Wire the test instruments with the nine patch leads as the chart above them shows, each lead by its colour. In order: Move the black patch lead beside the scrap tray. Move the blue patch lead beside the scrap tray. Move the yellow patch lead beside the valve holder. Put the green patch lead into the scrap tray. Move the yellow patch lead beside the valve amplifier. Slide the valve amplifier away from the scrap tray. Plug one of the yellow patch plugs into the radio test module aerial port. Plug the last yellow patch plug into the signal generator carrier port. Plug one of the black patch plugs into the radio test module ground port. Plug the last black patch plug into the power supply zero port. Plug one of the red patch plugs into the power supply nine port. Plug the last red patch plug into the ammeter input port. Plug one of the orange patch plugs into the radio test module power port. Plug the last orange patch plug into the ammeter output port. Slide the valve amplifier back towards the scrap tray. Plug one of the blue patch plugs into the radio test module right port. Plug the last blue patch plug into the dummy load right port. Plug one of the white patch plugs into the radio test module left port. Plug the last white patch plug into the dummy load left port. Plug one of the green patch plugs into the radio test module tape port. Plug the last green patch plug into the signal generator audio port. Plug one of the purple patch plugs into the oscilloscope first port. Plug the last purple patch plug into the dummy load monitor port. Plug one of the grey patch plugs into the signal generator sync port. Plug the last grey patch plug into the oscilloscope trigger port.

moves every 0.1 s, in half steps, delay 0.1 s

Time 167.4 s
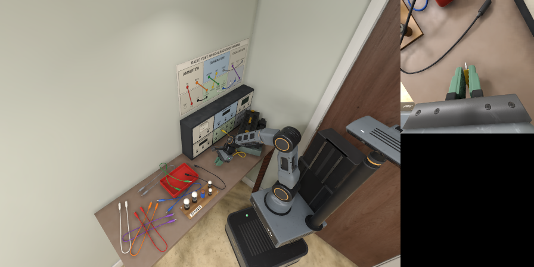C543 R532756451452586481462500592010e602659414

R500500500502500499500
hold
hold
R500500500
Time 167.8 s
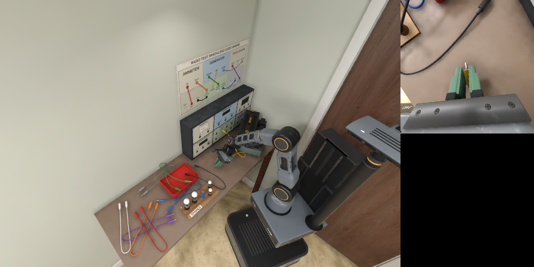C543 R532756451453586481462499592010e602659414

R500504500
R500510500
R500512500
R500512500
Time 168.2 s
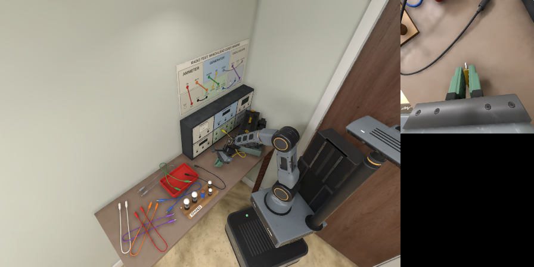C543 R532758451453586481462499592010e601660415

R500512500
R500512500
R500512500
R500512500
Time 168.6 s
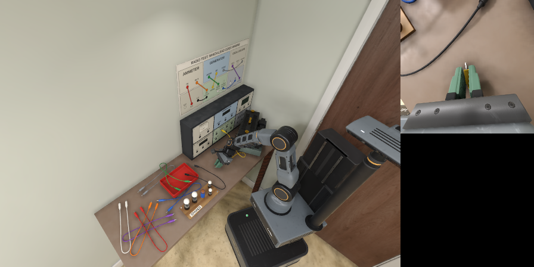C543 R532759451453586481462499592010e600660416

R500500500
hold
hold
hold
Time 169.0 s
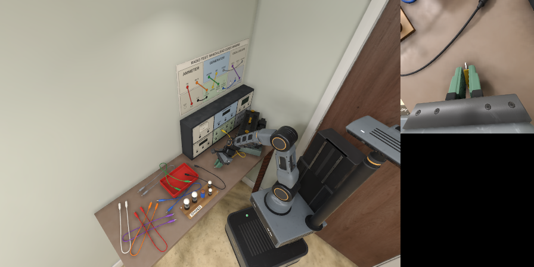C543 R532759451453586481462499592010e601660416

hold
hold
R500500500500500500515
hold
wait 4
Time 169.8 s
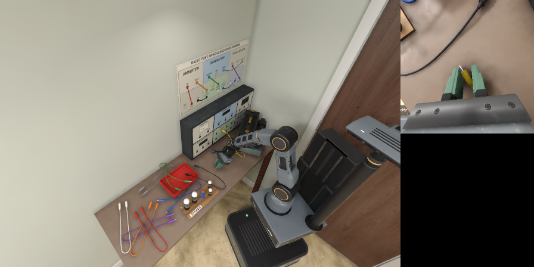C543 R532759451453586481462499592024e601660416

hold
hold
R500480500499500506517
R498456501499500510500
R498426501498500518500
